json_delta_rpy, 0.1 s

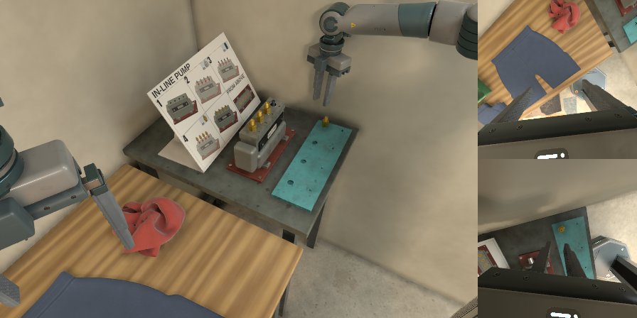R 765 -306 138, 0 0 -100, -99 -11 0, 33. L 411 437 394, 0 0 -100, 0 -100 0, 128. Base. Camera 150 325 752, 62 -31 -72, -50 -87 -5

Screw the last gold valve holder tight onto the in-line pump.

{"right": {"position": {"x": -0.6, "y": -7.6, "z": -14.8}, "rotation": {"roll": 0.3, "pitch": 0.3, "yaw": 11.6}}}
